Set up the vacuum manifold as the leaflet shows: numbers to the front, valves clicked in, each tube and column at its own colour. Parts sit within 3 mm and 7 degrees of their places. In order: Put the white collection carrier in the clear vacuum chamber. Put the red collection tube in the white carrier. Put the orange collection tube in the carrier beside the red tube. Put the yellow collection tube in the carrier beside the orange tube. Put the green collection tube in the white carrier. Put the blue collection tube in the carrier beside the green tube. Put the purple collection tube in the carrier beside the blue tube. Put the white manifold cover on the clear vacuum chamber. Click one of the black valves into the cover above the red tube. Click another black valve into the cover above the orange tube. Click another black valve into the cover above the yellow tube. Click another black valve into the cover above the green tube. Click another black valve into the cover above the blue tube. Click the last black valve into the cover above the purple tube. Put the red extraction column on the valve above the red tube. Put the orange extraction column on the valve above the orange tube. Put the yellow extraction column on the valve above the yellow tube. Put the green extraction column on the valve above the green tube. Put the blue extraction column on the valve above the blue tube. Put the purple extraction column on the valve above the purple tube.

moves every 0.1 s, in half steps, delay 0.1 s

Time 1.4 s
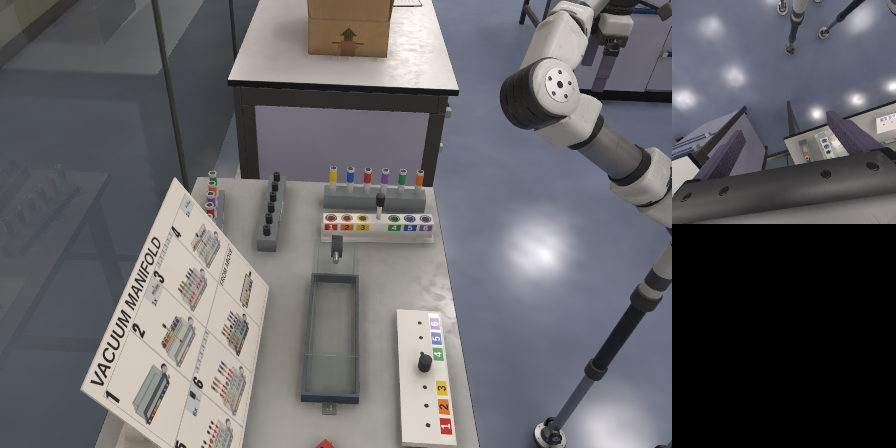C540 R632618511499600500482500402110e581597445

hold
B505499503
B517496511
B533492522
B547489532
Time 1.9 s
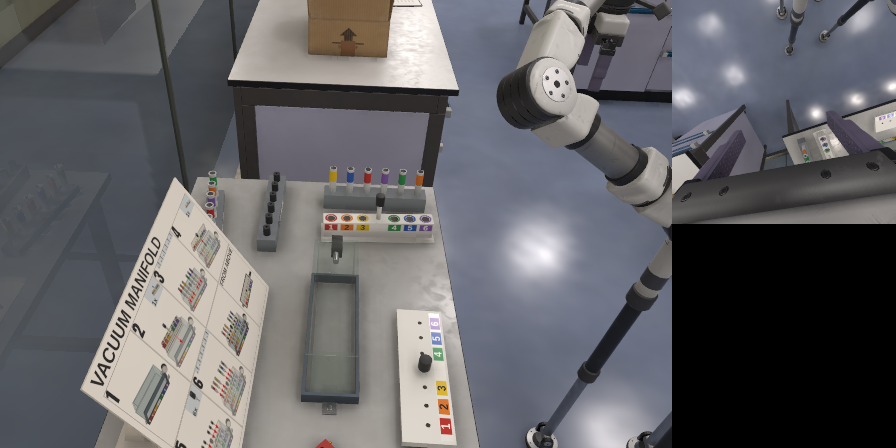C540 R630618511499600500483500401110e578597445

B555487536
B554487536
B545489530
B530493520
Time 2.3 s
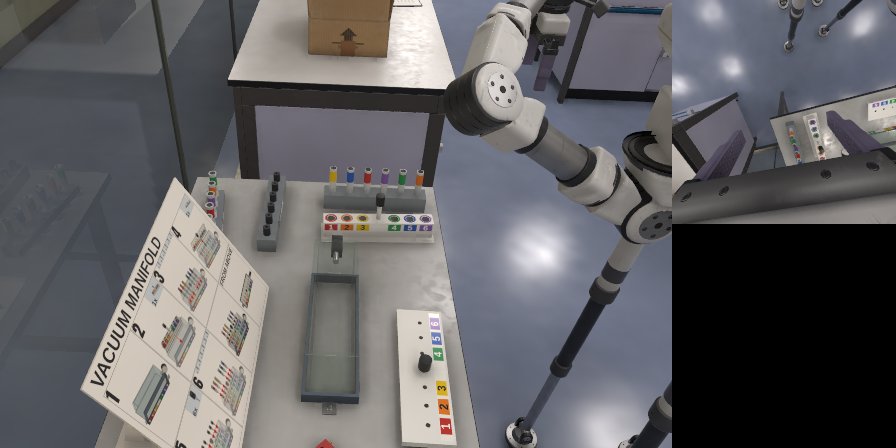C540 R599619510500600500494500400110e558597440

B513497509
hold
hold
hold
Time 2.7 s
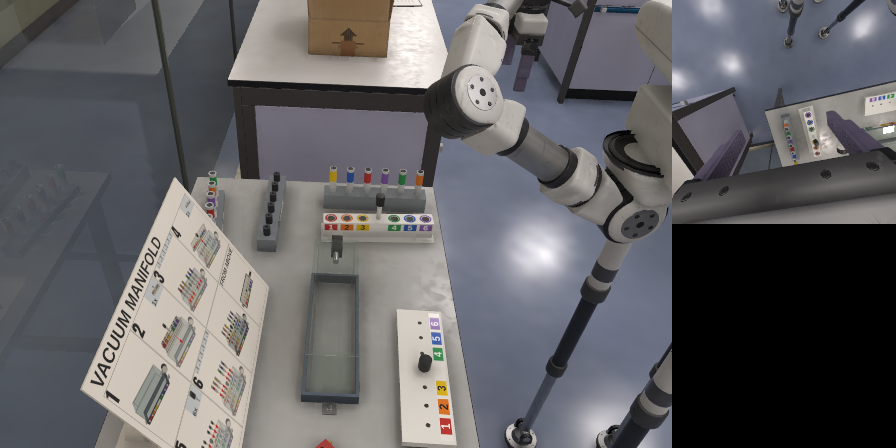C540 R592618509499600500496500400110e550597437

hold
hold
hold
R488508496500492500500
R475520492500480500460
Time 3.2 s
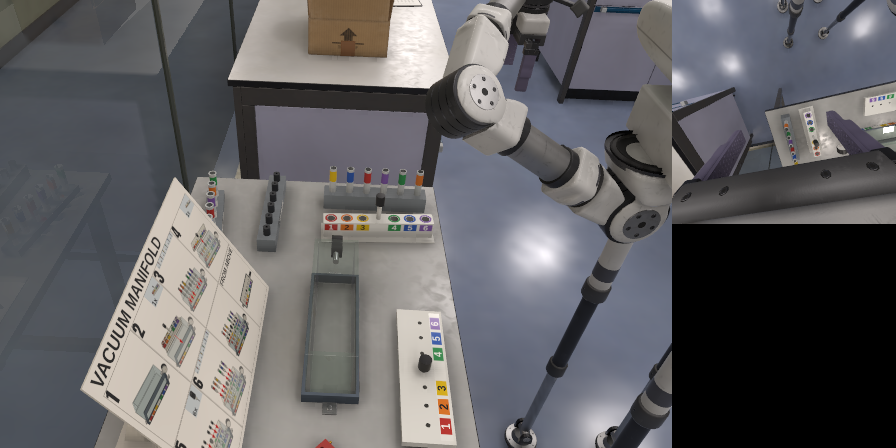C540 R592618509499600500496500400110e551597437

R452540484500464500460
R435554477500450500460
R421564475500440500500
R417566473500436500460
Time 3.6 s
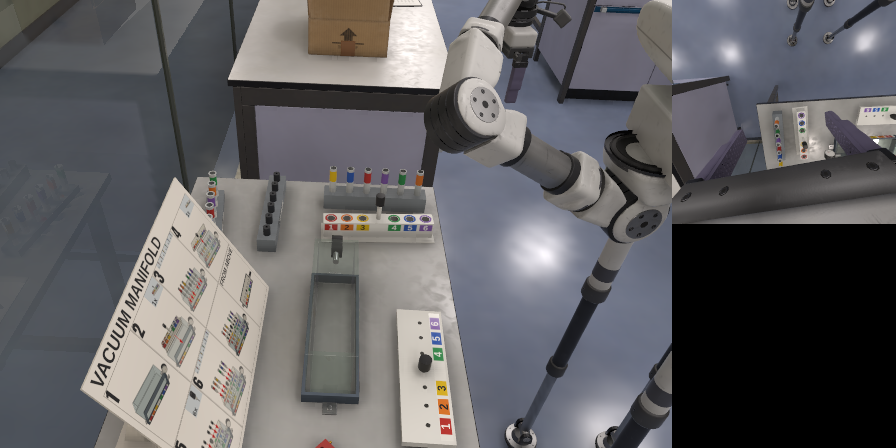C540 R584625507499600500519500402099e550600429

R417566473500436500462
R417566473500436500500
R417568473500436500500
R416568475500436500500
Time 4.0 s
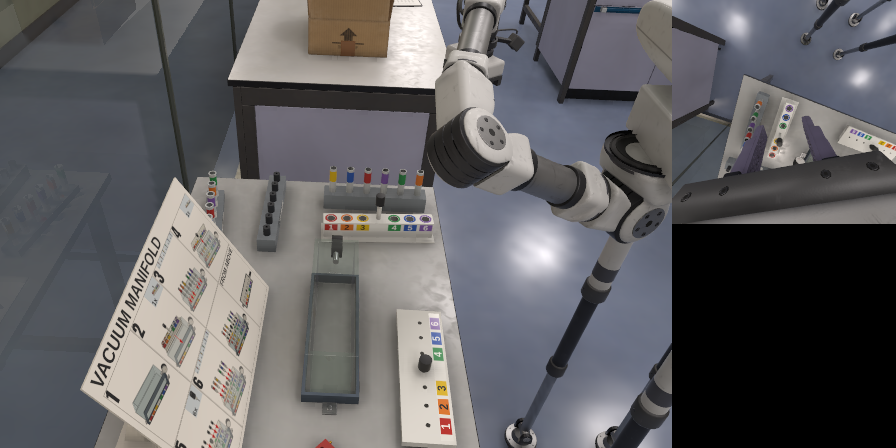C540 R567639501500600500559500419046e550605415

R418566475500436500500
R418566475500436500500
R417568473500436500500
R417568473499438502500
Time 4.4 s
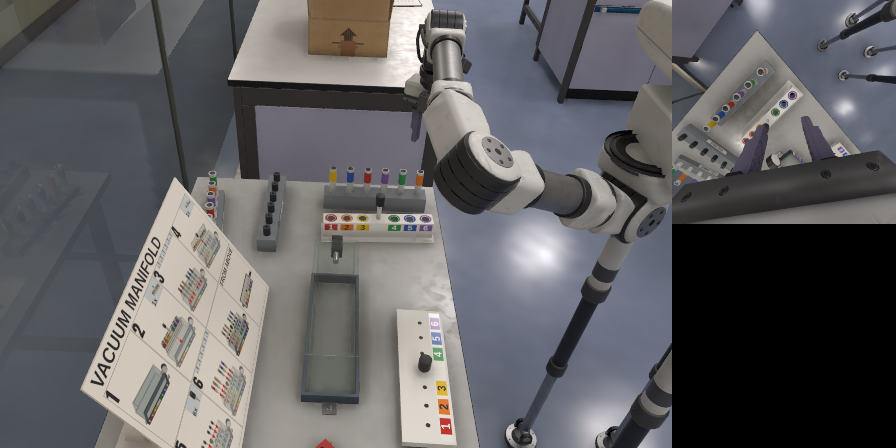C540 R550652496500600500588500453046e552608406

R421568475499440502500
R428564478499446502500
R449554485500460500500
R472538490502478501500
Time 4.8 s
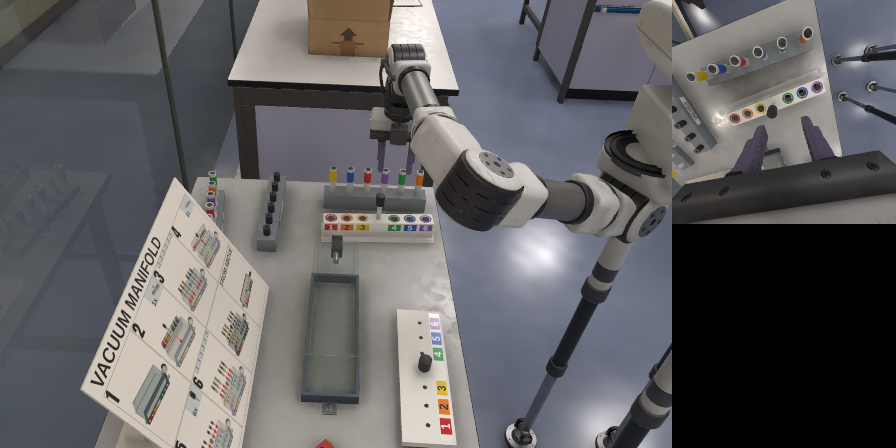C540 R534666491500600499600500493046e552612402

R488520496502492501500
hold
hold
hold
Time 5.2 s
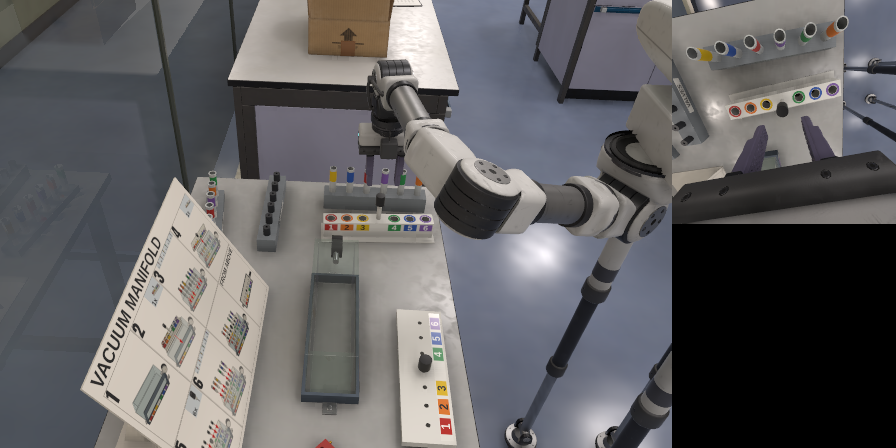C540 R530671490500600500600500503046e552614401

hold
hold
R502500501
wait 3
R501516503
R499532506499500502500
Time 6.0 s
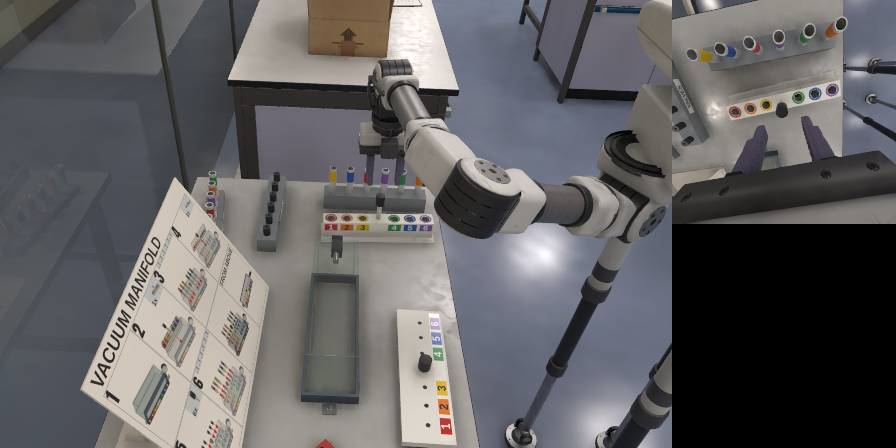C540 R531671490500600500600500503046e552614401

R498542508
R498540508
R500540504
R501540503
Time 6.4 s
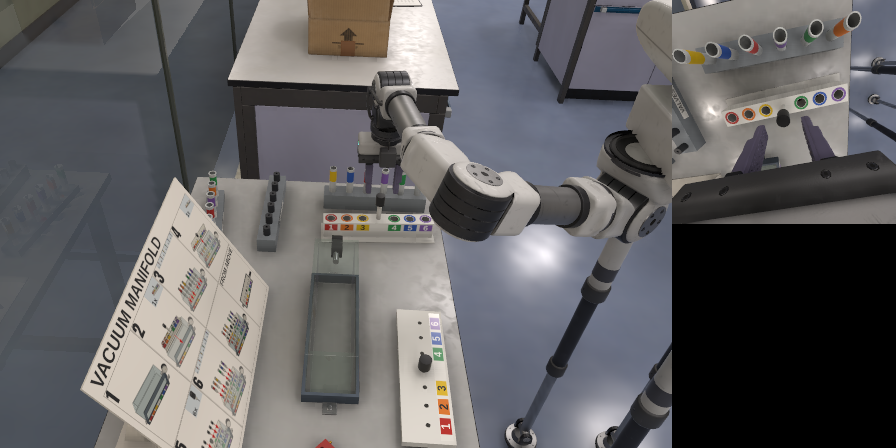C540 R530678491499600500600501503046e550617402

R500542500
R500538500
R500526500
hold
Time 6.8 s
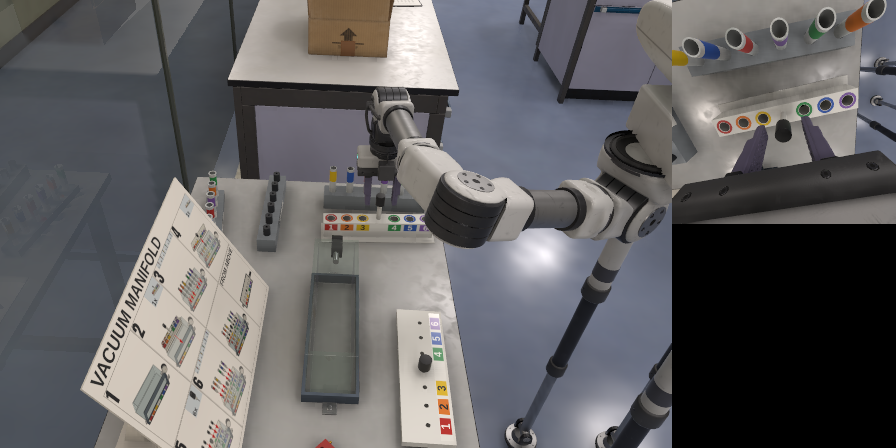C540 R530686491499600500600501503046e549620403

hold
R500498500500500500460
R500500500500500500460
R500500500500500500460
hold
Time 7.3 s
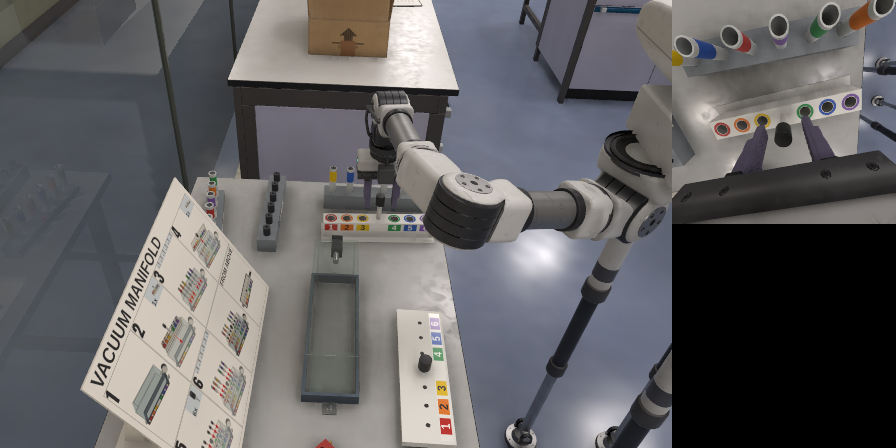C540 R530687492499600500600501503046e549621403

R500500500500500500460
R500500500500500500471
hold
hold
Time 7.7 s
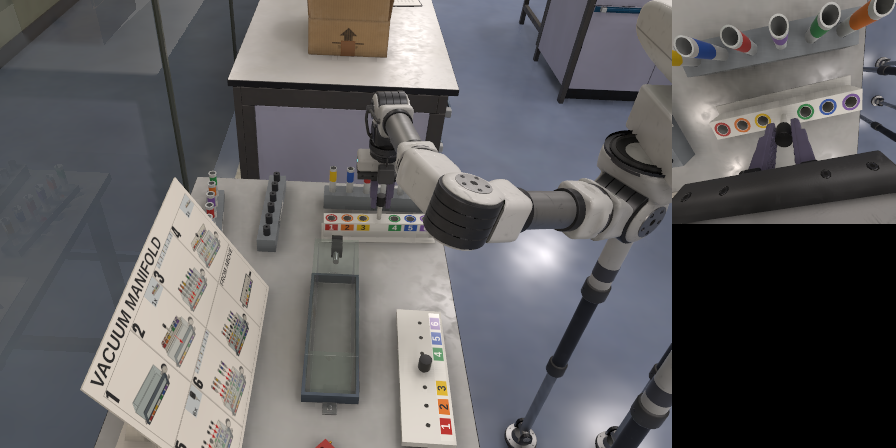C540 R530687492499600500600501503020e549621403

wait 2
R500484500
R498466499
R498434499
R498406499
R496390495500496500500
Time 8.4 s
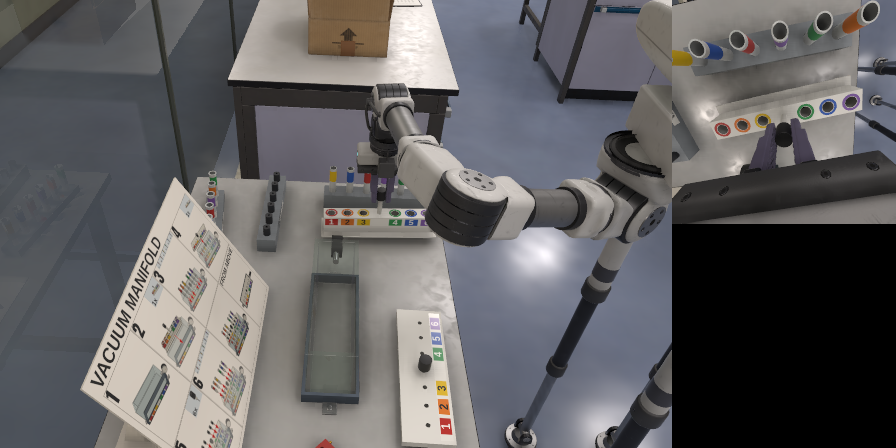C540 R530681491500600500600500503019e550618403

R493390487500490500500
R481404463499476502500e518482478
R469422439499462502500e521500459
R458448415500448500500e532496447
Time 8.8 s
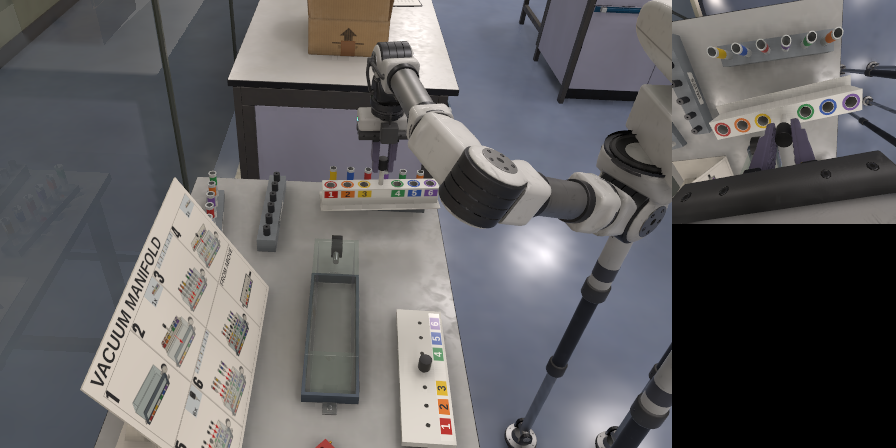C540 R529660489499600500600501510019e553610401

R457466405500442500500
R458480399500438500500
R459486397500438500500
R460492396500438500500
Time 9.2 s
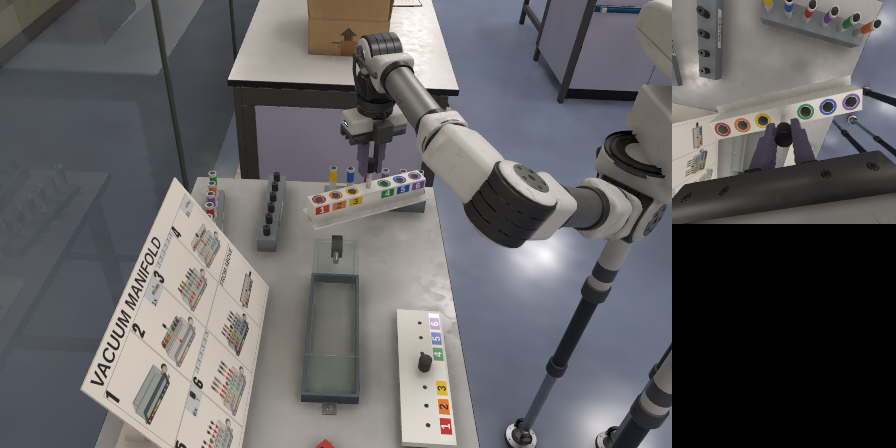C540 R522653473499600500591501542019e561609390

R462492395500438500500
R467492395500440500500
R468492393500440500500
R472494393500440500500
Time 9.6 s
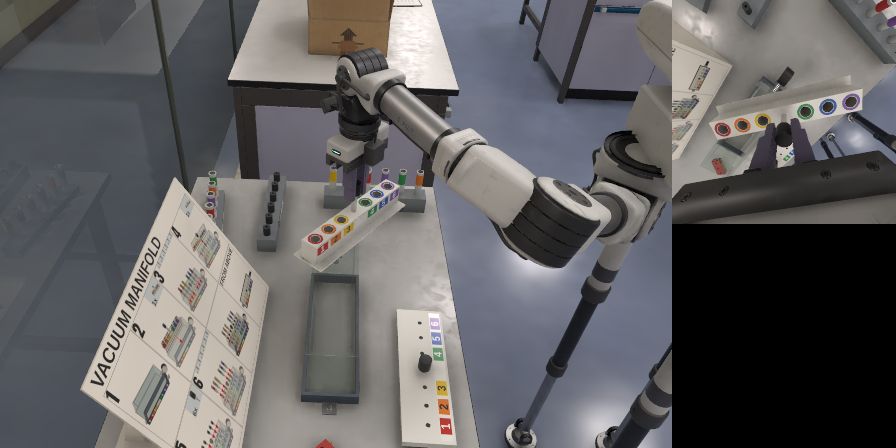C540 R514651452500600500565500576019e570607380

R475494392500440500500
R478496394500440500500
R479500401500444500500
R486508427500460500500
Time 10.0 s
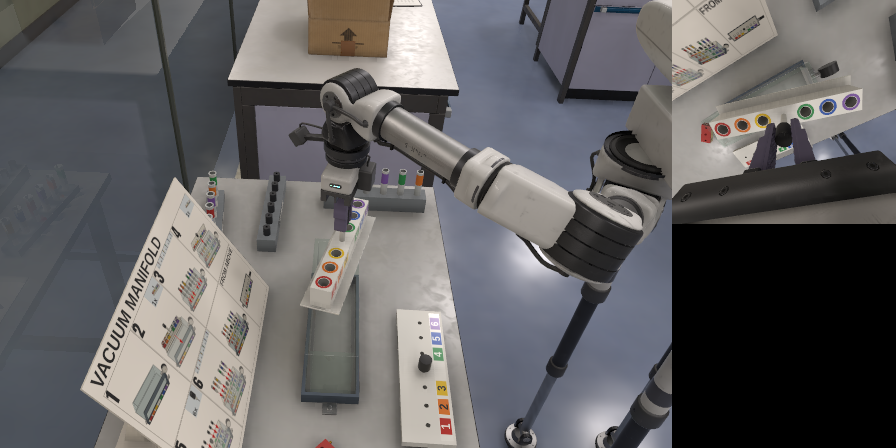C540 R508650428499600501523500597019e579606373

R493514458498478499500
R498510483498490499500
R500504496
R500500500
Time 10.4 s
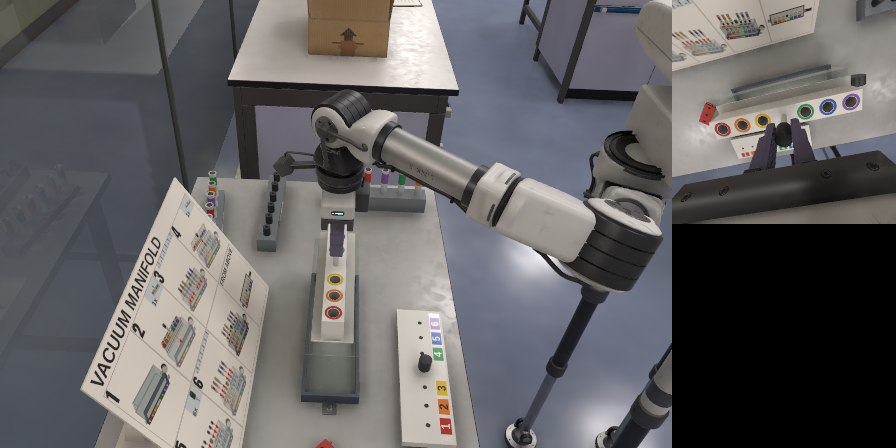C540 R505652418500600500503500600019e583607371

hold
hold
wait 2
R502510501
R503522499
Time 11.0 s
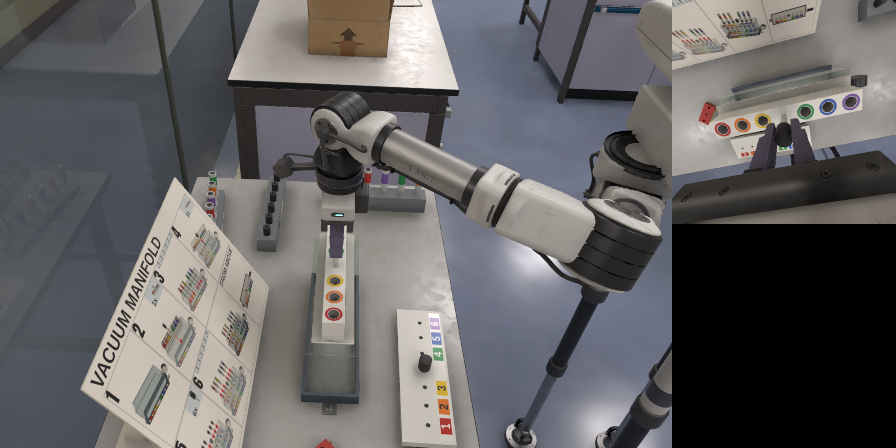C540 R505653418500600500503500600019e583607371

R501524498
R500516500
R500510500
R500510500
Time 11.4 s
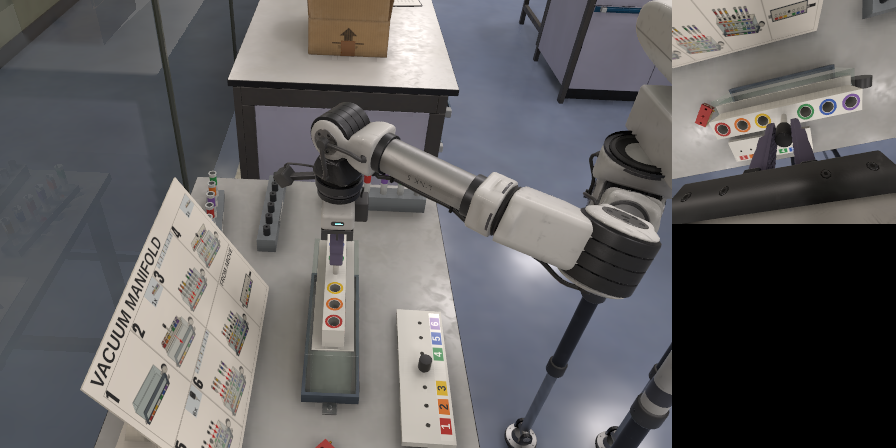C540 R505657417500600500503500600019e583608370

hold
hold
hold
R502514501
